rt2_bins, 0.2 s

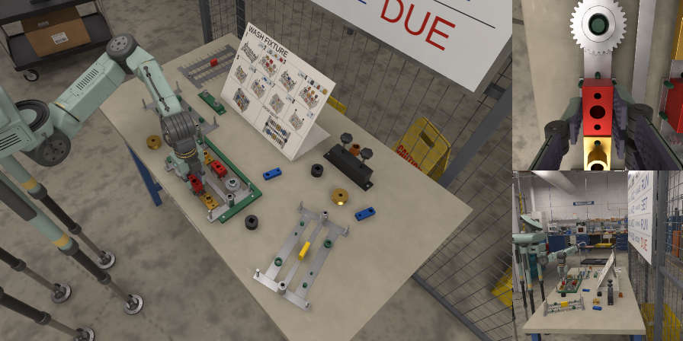R 524 -298 46, 0 0 -100, 100 0 0, 28. Base. Camera 278 -898 958, 37 45 -81, 76 -64 0

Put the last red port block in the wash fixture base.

0 128 128 124 128 128 128 217 128 128 128
